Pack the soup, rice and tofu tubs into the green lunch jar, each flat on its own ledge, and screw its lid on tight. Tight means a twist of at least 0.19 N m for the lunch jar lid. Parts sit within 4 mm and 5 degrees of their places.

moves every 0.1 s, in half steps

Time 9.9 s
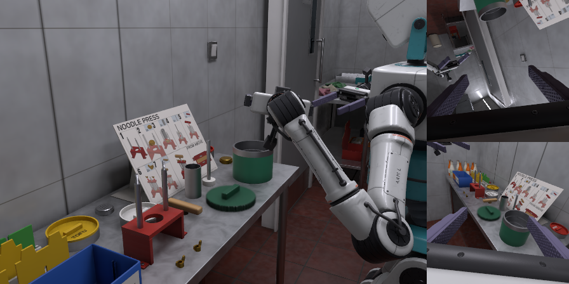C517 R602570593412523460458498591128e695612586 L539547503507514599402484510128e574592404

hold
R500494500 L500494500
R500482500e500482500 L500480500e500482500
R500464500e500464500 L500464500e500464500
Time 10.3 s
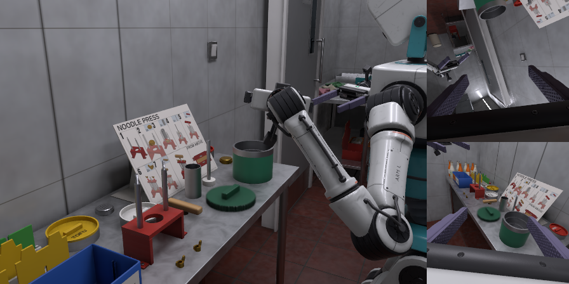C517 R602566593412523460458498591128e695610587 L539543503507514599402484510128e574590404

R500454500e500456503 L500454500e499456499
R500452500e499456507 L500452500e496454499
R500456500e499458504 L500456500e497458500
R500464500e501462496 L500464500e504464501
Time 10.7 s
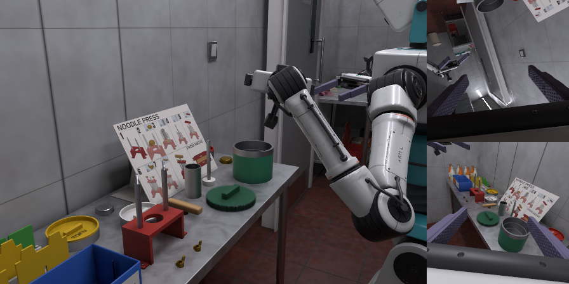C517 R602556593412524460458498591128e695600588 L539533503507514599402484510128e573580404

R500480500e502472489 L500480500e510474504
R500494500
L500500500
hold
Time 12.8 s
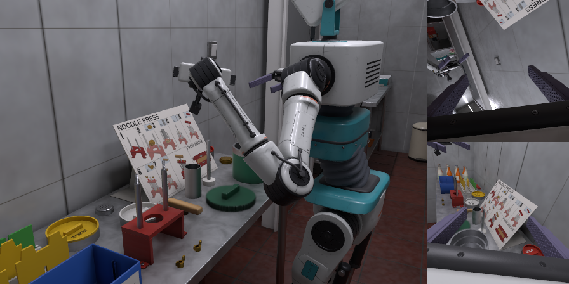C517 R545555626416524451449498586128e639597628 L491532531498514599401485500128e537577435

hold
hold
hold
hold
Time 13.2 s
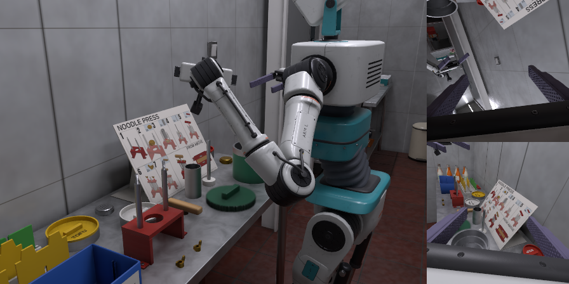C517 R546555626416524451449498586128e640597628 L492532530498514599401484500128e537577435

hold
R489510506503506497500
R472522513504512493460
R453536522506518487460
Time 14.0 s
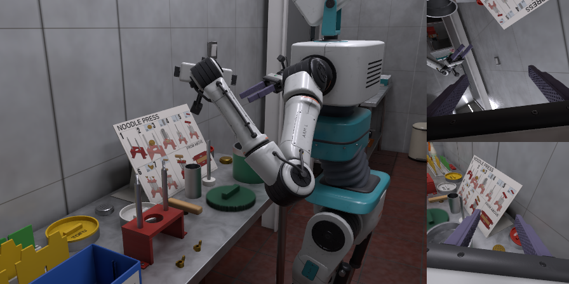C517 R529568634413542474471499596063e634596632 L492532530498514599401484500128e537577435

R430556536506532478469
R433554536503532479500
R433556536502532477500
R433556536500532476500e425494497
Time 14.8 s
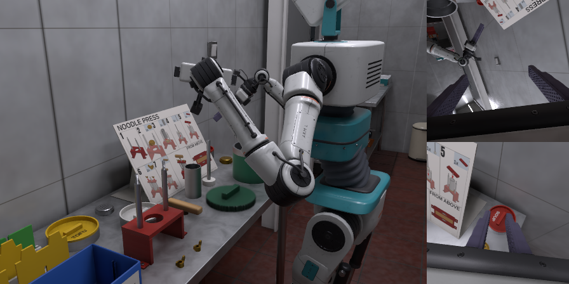C517 R499593650430571512517500599032e605591633 L492532530498514599401484500128e537577435

R442564529495532479500e447452533
R449570527493532478500e446450530
R457574524492530479500e446450521
R467580519490530481500e450452514
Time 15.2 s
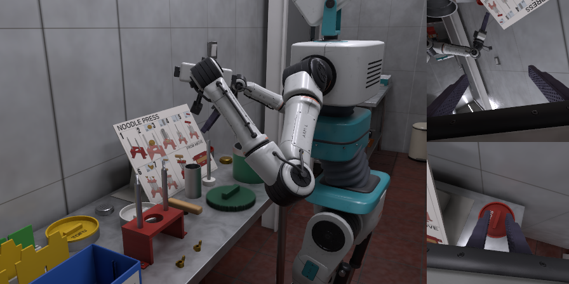C517 R488609655448582523539499592032e593581639 L492532530498514599401484500128e537577435

R477580514489528482500e452456508
R488564508492520488500e468468506
R497544503495512493500e486482506
R500522500497506497500e496492504
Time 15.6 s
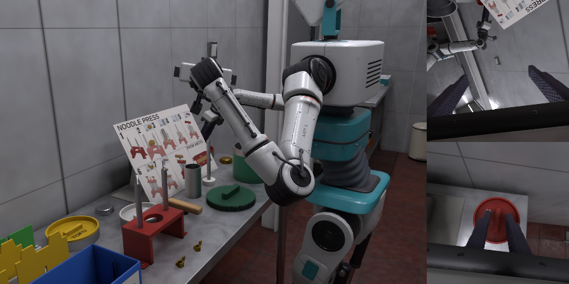C517 R485623658460588526553499585032e586574640 L492532530498514599401484500128e537577435

R500506500
hold
hold
hold
R500514500e504498504
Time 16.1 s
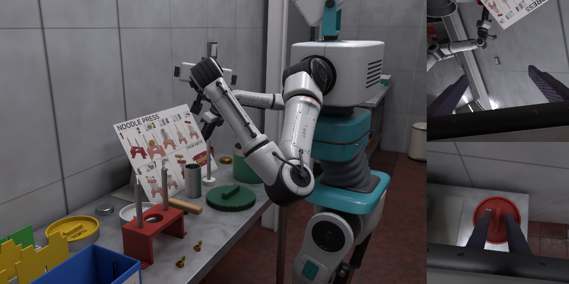C517 R485624657461588525554500584032e586573641 L492532530498514599401484500128e537577435

R500528500e505496507
R501530501e506500503
R501526501e504504498
R500516500
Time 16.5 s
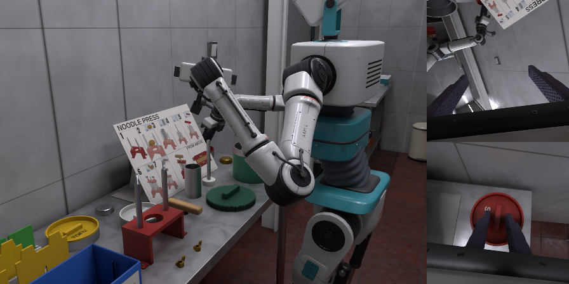C517 R485630658461588526554500584032e586573641 L492532530498514599401484500128e537577435

hold
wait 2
R500500500500500500468
hold
hold
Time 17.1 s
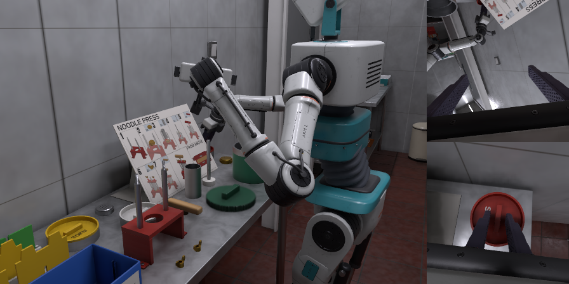C517 R485630658461588526554500584028e586573641 L492532530498514599401484500128e537577435

hold
hold
hold
R500492500
R500476500
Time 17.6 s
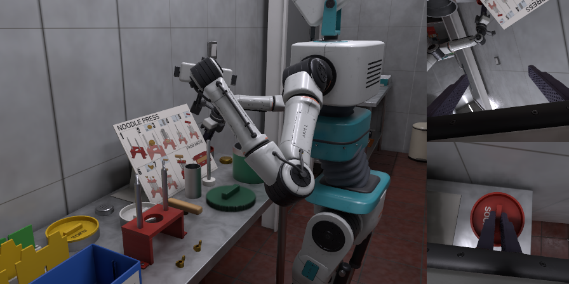C517 R485630657461589525554500584012e586573641 L492532530498514599401484500128e537577435

R501448499500496500500
R504420496500490500500
R512404489500486503500
R526402483500486503500
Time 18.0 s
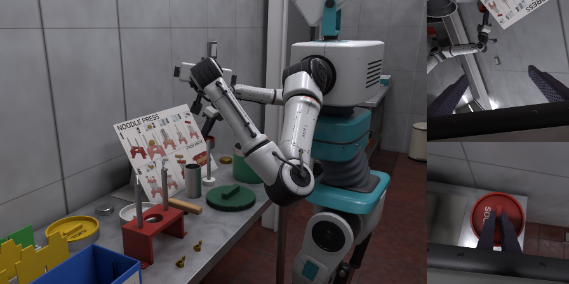C517 R486615656459588523548500587012e588569646 L492532530498514599401484500128e537577435

R542414474500486500500
R559432461500486500500
R572452452500486500500
R579470445499486499500
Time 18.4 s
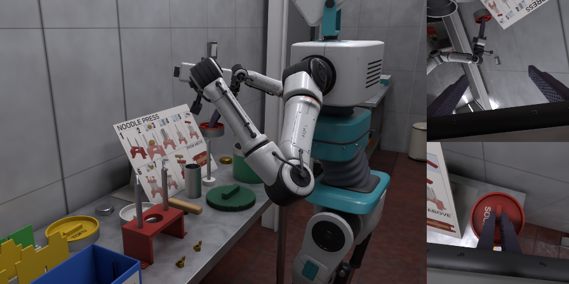C517 R498600649456588519539500592012e597567652 L492532530498514599401484500128e537577435

R580480437499484499500
R578480433499486499500
R572480428500486497500e530514503
R567482423501486499500e521516497
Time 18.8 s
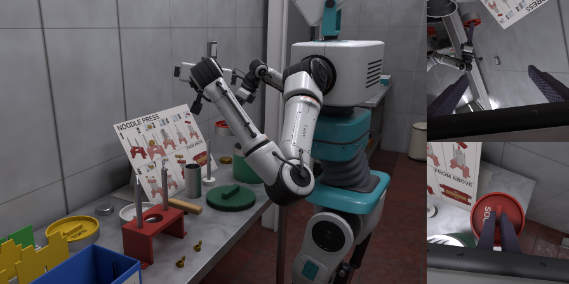C517 R515595634455588513528500596012e606569655 L492531530498514599401484500128e537577435

R561482417500486500500e513496506
R556482413499486499500e502478515
R552482409499484499500e488466516
R546482407499484499500e474454517
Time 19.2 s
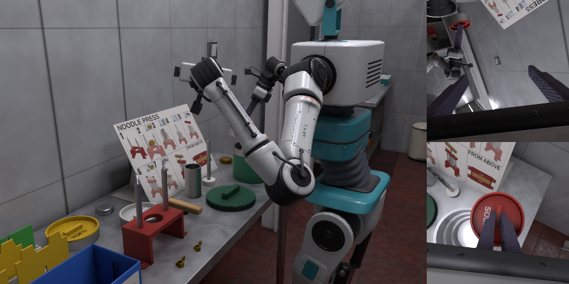C517 R528592615454588509518499598012e607566657 L492532530498514599401484500128e537577435

R542494408499486499500e465454512
R536512414499486499500e467484498
R526524435497488500500e481510488
R512528468
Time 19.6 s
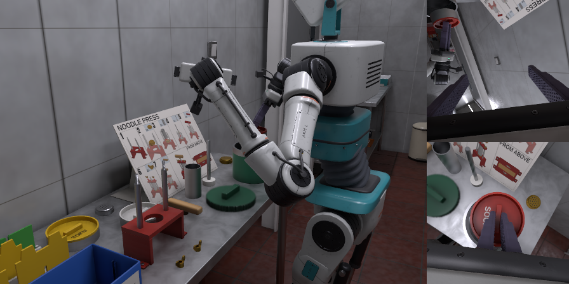C517 R535593598453588504508500600012e600562657 L492532530498514599401484500128e537577435

R504522490500496500500
R501510499
hold
hold
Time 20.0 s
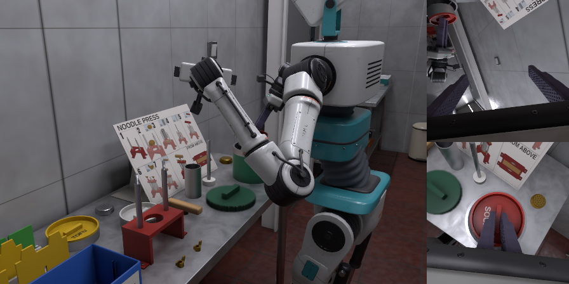C517 R536597597453588503506500600012e601563657 L492532530498514599401484500128e537577435

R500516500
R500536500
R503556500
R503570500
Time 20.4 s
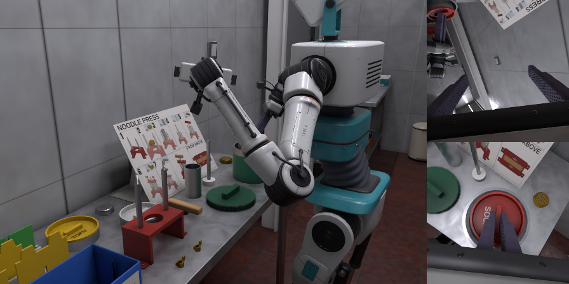C517 R536604597453588503506500600012e605567656 L492532530498514599401484500128e537577435

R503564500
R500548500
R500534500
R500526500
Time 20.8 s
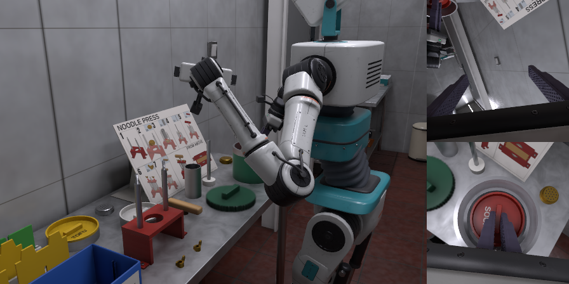C517 R536616597453588503506500600012e610571655 L492532530498514599401484500128e537577435

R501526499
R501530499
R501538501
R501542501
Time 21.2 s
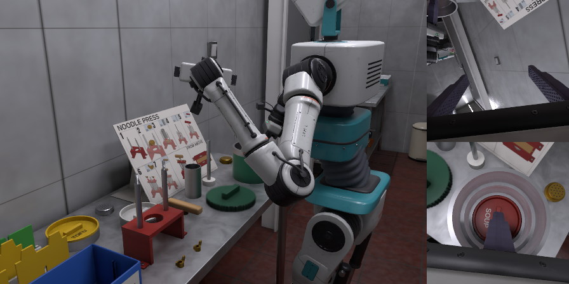C517 R536623597453588503506500600000e613574654 L492532530498514599401484500128e537577435

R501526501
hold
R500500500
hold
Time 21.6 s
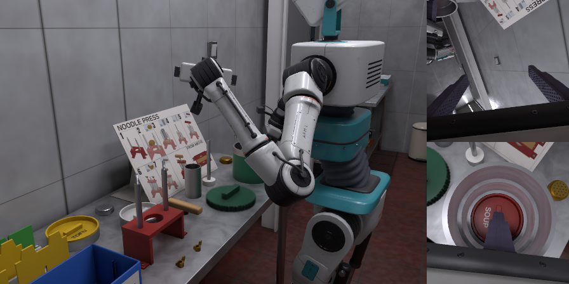C517 R536626597453588503506500600000e614575653 L492532530498514599401484500128e537577435

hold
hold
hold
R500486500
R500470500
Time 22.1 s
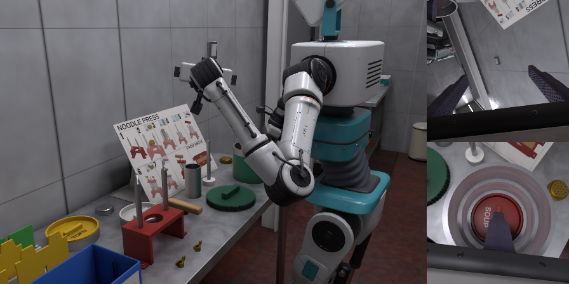C517 R536625597453588503506500600000e614574654 L492532530498514599401484500128e537577435

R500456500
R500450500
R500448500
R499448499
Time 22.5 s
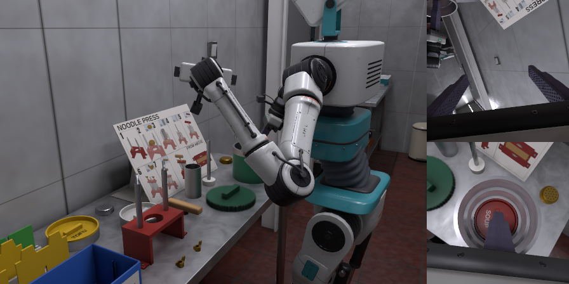C517 R536614597453588503506500600000e610571655 L492532530498514599401484500128e537577435

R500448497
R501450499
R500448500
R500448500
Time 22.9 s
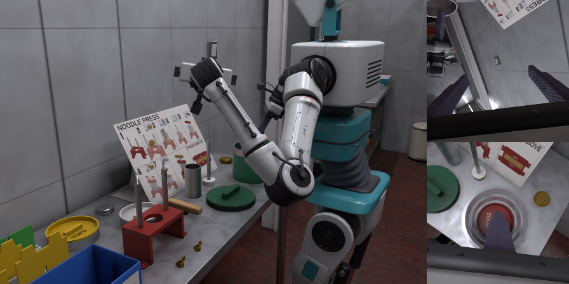C517 R536602597453588503506500600000e605567656 L492532530498514599401484500128e537577435

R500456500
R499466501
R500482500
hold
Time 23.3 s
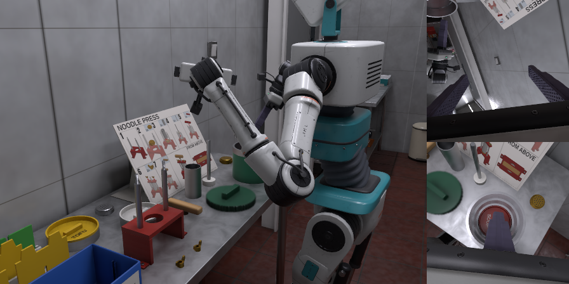C517 R536595597453588503506500600000e601564656 L492532530498514599401484500128e537577435

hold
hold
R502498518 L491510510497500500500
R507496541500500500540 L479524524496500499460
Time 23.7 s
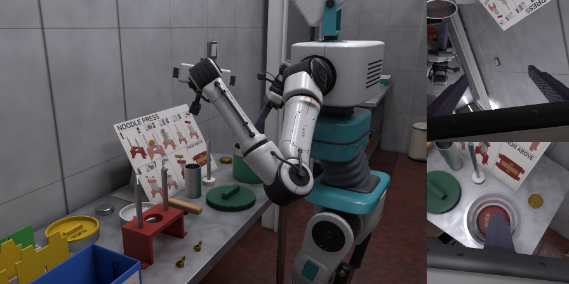C517 R537594599453588503506500600000e602564657 L490533532498515599401485500128e536576435

R511494569 L463542539493502499460
R515494591 L452560551489502501460
R517492604e617454535 L448574555486502501460
R519490608 L449580554482502500460
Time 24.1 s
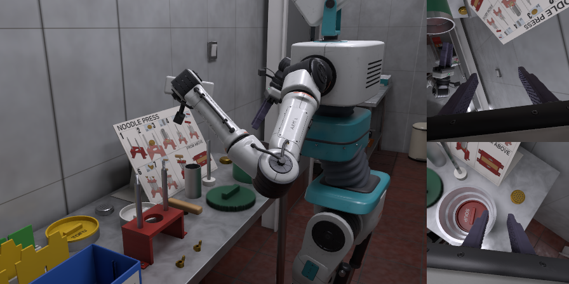C517 R540593620453588503506500600040e623557664 L480547543501524597401485504076e529571434

R517488610 L452584551479504500460
R517490607 L455588548476504500467
R517492601 L458590541475504501500
R516492593 L464590532475504501500
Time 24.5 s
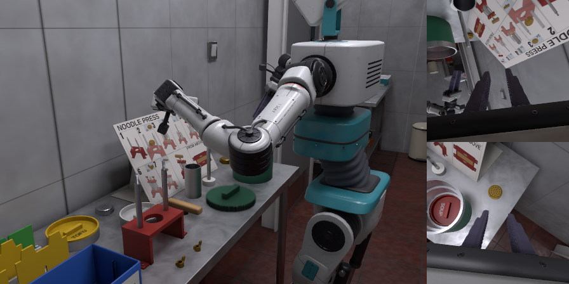C517 R544591643453588503506500600040e644547665 L471566553505541591402486511032e516558434

R513494576 L466592523470504500500e446466524
R509496553 L468598515465504503500e450498541
R505498531 L472596504463506505500
L478590494462506504500
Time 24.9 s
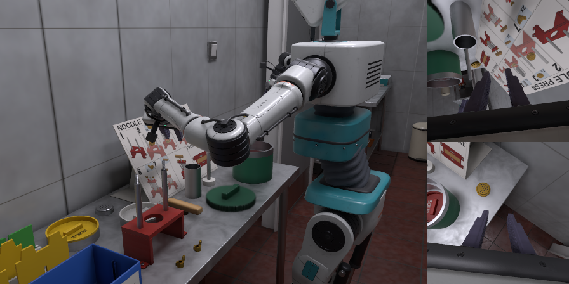C517 R546590653453588503506500600040e650543664 L465587555508563577403488519032e505556442

L484582485462506504500
L486576477463506505500
L485568468465506506500
L487560461464506508500
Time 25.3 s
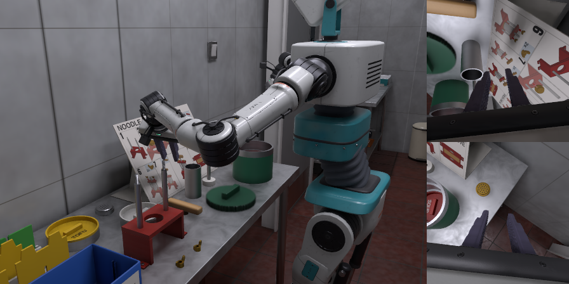C517 R546590653453588503506500600040e650543664 L461604549508582557404491527032e499559450

L488554457464506508500
L489548452464508508500
L487542448464508508500
L484536446464506508500
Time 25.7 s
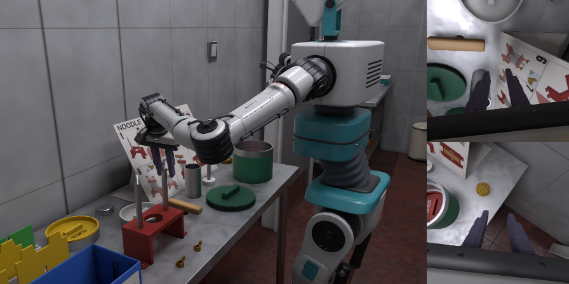C517 R546590653453588503506500600040e650543664 L458614538506595532406494534032e496559454

L483530444464506511500
L481524443465508512500
L478518440465508512500e488488511
L475514440464508511500e487486512
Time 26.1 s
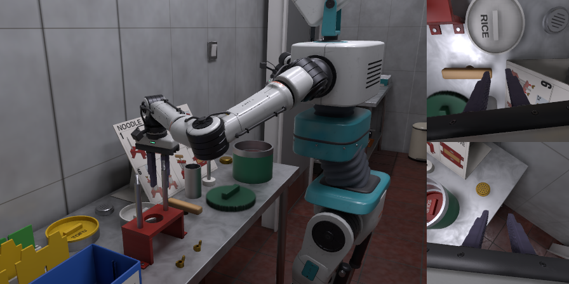C517 R546590653453588503506500600040e650543664 L454619525498600505409496541032e494558457

L473508441465508512500
L473504443467508513500
L471500445465506515500
L467496447465506515500
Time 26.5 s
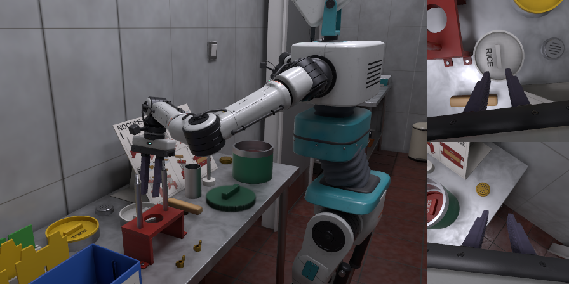C517 R546590653453588503506500600040e650543664 L448620513488597480412499547032e492557460

L468500455468508515500
L472510462472506513500
L480520474482504508500
L491530489
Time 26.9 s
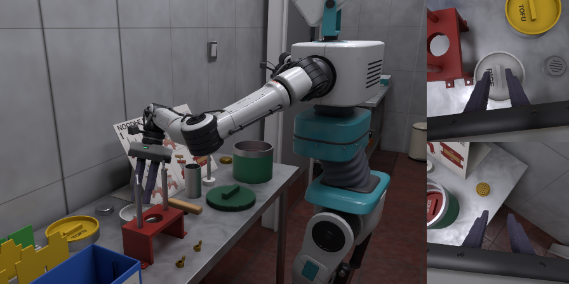C517 R546590653453588503506500600040e650543664 L442622506480591464413501550032e491558463

L499526499
L501512501
hold
hold
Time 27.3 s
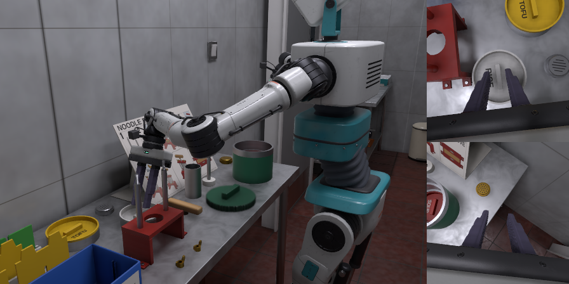C517 R546590653453588503506500600040e650543664 L442625506480591465414500550032e491559464

L500512500
L500526500
L500530500
L499526501
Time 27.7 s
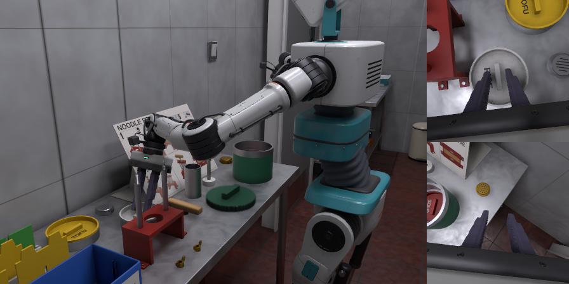C517 R546590653453588503506500600040e650543664 L442630506480591465413500550032e492560464

L501516501
hold
L500500500
hold
L500500500500498500468
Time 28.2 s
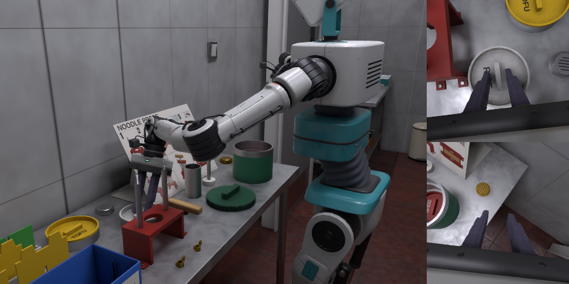C517 R546590653453588503506500600040e650543664 L442631506480591465414500550032e492561464

hold
hold
hold
hold
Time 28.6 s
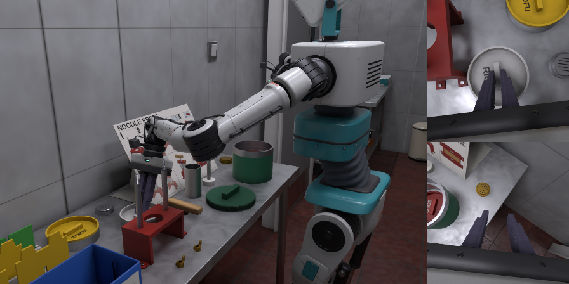C517 R546590653453588503506500600040e650543664 L442631506480591464413500549011e492561465

hold
L500496500
L500484500500504500500
L497464500500508500500
L497434503500518500500
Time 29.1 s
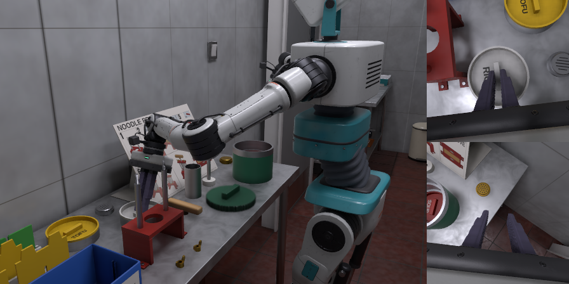C517 R546590653453588503506500600040e650543664 L442628506479591465415500552011e492560463

L499410504500528500500
L505400507501534501500e497454470
L513404512500536500500e499458475
L529412521497536500500e498466485
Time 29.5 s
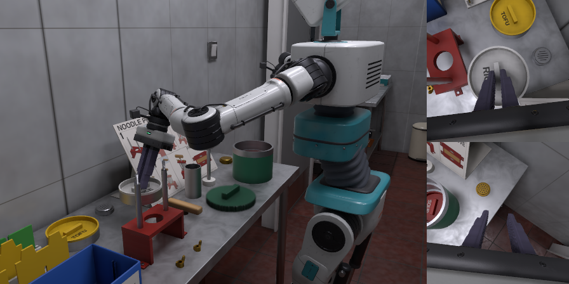C517 R546590653453588503506500600040e650543664 L443608508471591472430499572011e491551457

L544422532499534499500
L560444541500534500500
L574466550500536500500
L581482556500536500500e489490515
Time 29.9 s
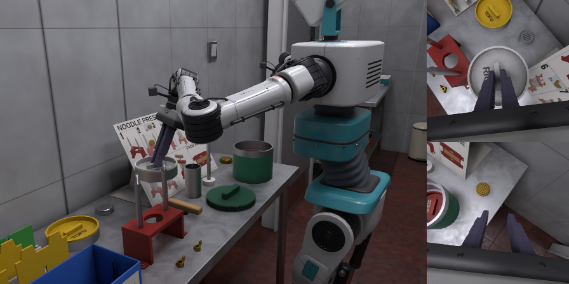C517 R546590653453588503506500600040e650543664 L456595516464591481452500588011e491548456

L581490559500536500500e484480521
L581496562499536499500e479484529
L582496565500536497500e475482542
L580496566501536499500e474476550
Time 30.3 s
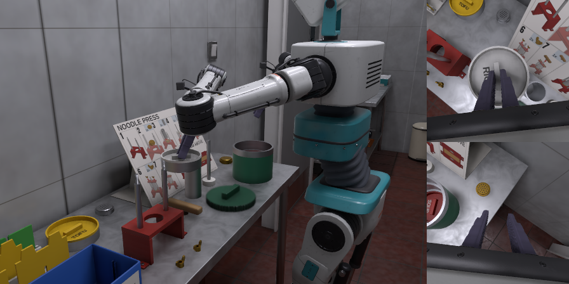C517 R546590653453588503506500600040e650543664 L474593530460591491479500598011e487544463

L580494566501536499500e474470560
L579494568501536499500e473460570
L576494571500536500500e473458581
L575494572500536500500e478452588
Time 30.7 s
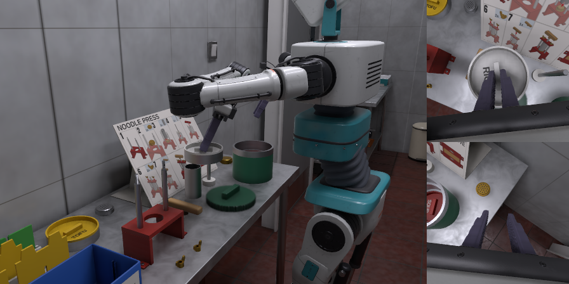C517 R546590653453588503506500600040e650543664 L491592544459591502506500600011e481536479

L574494574500536497500e487454593
L572494572500536497500e495476592
L571494577501536499500e502478593
L570494578503536500500e511468596
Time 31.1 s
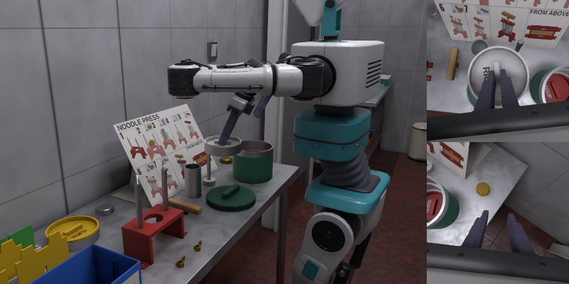C517 R546590653453588503506500600040e650543664 L507592561462591513533500594011e479529500

L567492578500536500500e516474593
L565492580500536500500e517486583
L565494580501536499500
L564496581501538499500
